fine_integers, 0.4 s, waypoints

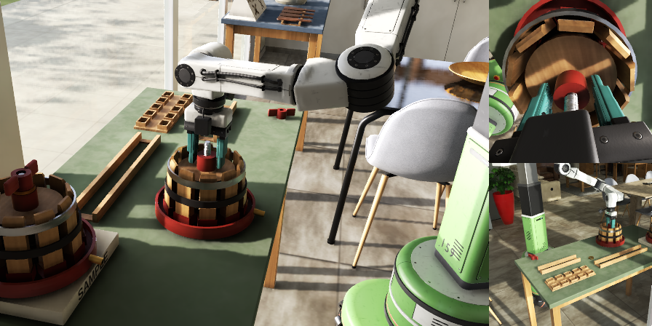R 742 59 143, 0 0 -100, 89 -45 0, 56. Base. Camera 896 1100 692, -20 -86 -47, -98 19 7
74189,5912,14271,26774,16398,8,5553,0,0,0

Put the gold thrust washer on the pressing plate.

74269,5291,20943,26766,16396,10,5553,-3,10,4
